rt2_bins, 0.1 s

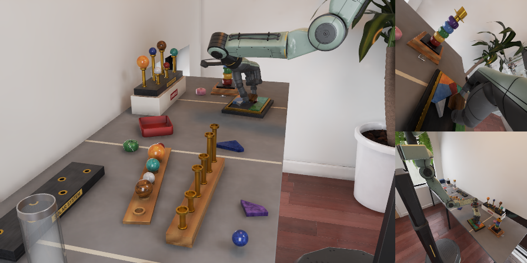R 441 -274 59, -31 -4 -95, -44 -88 18, 25, tips 19 24 149, 20 84 150, 8 54 76, -13 52 68. Base. Camera 431 1057 452, 14 -91 -38, -99 -16 0

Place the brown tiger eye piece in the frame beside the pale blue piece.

0 128 128 125 128 128 129 232 128 128 128 128 128 128 128 128 128 128 128 128 128 128 128
